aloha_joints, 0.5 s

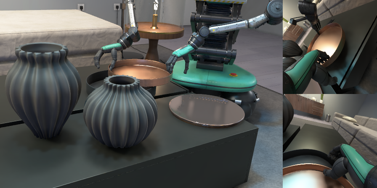R joints 25 58 -43 87 -20 -58 147, 508 -484 357, 44 -9 -89, 29 -93 23, 42, tips 14 15 125, 21 72 125, 4 72 125, -12 73 122, -28 75 109. L joints 59 14 -91 86 16 -38 18, 387 -145 346, 9 1 -100, -31 95 -2, 60, tips 15 -9 125, 21 -84 125, 3 -84 125, -13 -85 122, -28 -87 109. Torso joints 24. Camera 1879 27 810, -90 -21 -37, -25 97 5
[1.036, 0.240, -1.592, 1.506, 0.276, -0.671, 0.312, 0.62, 0.015, -0.009, 0.125, 0.021, -0.084, 0.125, 0.003, -0.084, 0.125, -0.013, -0.085, 0.122, -0.028, -0.087, 0.109, 0.439, 1.009, -0.758, 1.527, -0.346, -1.016, 2.571, 0.44, 0.014, 0.015, 0.125, 0.021, 0.072, 0.125, 0.004, 0.072, 0.125, -0.012, 0.073, 0.122, -0.028, 0.075, 0.109, 0.024]

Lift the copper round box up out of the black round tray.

[1.020, 0.245, -1.595, 1.483, 0.260, -0.660, 0.316, 0.47, 0.015, -0.009, 0.125, 0.021, -0.067, 0.124, 0.004, -0.075, 0.124, -0.012, -0.078, 0.121, -0.028, -0.087, 0.109, 0.450, 0.988, -0.757, 1.476, -0.372, -1.005, 2.579, 0.28, 0.016, 0.049, 0.116, 0.021, 0.072, 0.125, 0.004, 0.072, 0.125, -0.012, 0.073, 0.122, -0.027, 0.075, 0.109, 0.024]
